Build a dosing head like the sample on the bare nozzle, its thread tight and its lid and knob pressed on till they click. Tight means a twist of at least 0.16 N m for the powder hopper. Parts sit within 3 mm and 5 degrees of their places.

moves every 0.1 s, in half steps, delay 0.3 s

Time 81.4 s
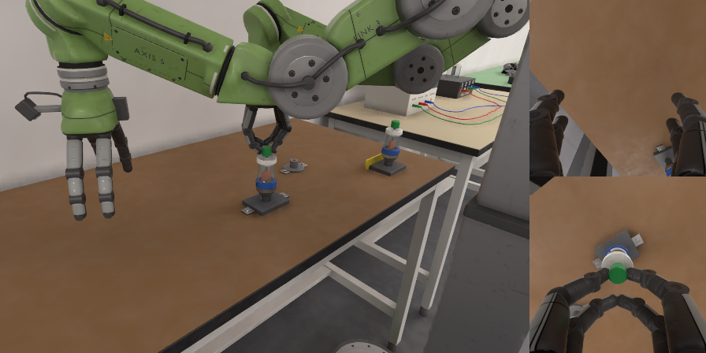C525 R500565434500600499403500477016t519485646i518517646m482505643r482493643e575522435 L438559370500600500482500598126t518574647i518426647m482426647r482574647e513516367

R504500500i500501500m500501500
Rt500499500i500501500m500502500r500499500
Rt500498500i500502500m500502500r500498500
R504494500t500497500i500502500m500503500r500497500
R502480499t500492500i500509500m500513502r500488502
R502464499t500488500i500514500m500520503r500481502
R502444499t500484500i500517500m500524503r500477502
R503430501t500488500m500519502r500482502
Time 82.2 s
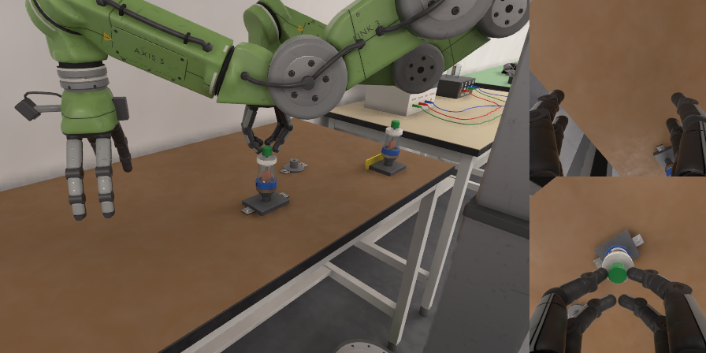C525 R500565434500600500403500477024t519480647i518520647m482509643r482489644e575522435 L438559370500600500482500598126t518574647i518426647m482426647r482574647e513516367

R503424501i500506500m500512501r500489501
R503426501m500506500
R503442501
R503460501
R502480499r500499500
